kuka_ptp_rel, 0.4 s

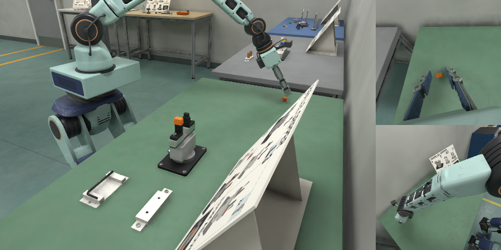R joints -46 54 -9 75 0 20 13, 614 474 58, 46 27 -85, 51 -86 0, 43. Torso joints 386. Base. Camera 919 -599 455, -53 70 -48, 80 60 0

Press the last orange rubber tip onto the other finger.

PTP_REL {A1 -0.36, A2 3.20, A3 -0.26, A4 -0.04, A5 0.28, A6 -3.37, A7 0.95}
